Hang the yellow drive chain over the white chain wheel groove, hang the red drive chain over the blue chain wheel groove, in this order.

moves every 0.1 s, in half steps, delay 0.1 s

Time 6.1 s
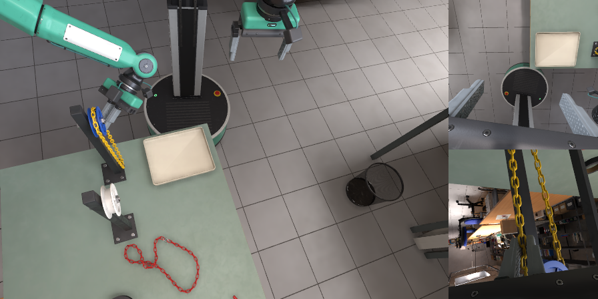C566 R430687345447547429580501440010e382610388 L534625366501600501401501487110e611587414

hold
hold
hold
hold
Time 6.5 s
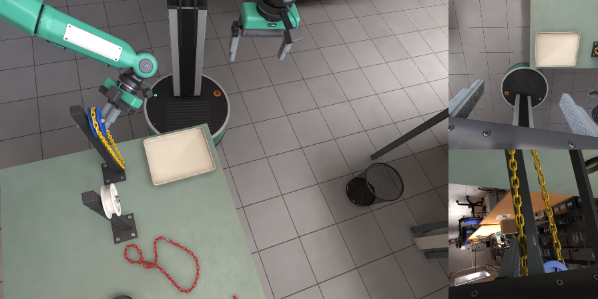C566 R430687345447547429580501440010e382610388 L534625366501600501401501487110e611587414

hold
hold
hold
hold
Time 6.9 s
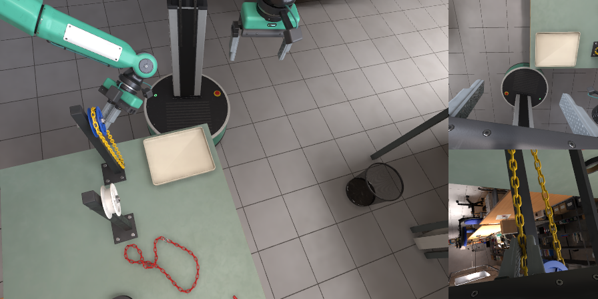C566 R430687345447547429580501440010e382610388 L534625366501600501401501487110e611587414

hold
hold
hold
R502486518503500496500
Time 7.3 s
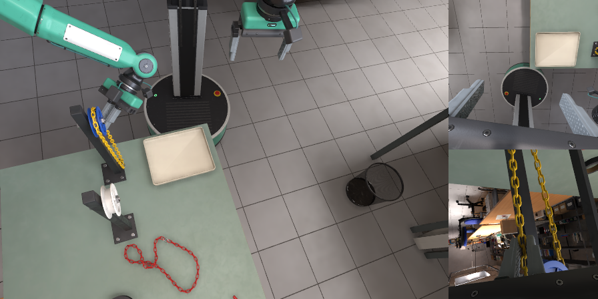C566 R430687345447547429580501440010e382610388 L534625366501600501401501487110e611587414

R506474534509500493500
R507460543515500488500
R509450543516502486500e478462515
R512438537518502486500e476456517
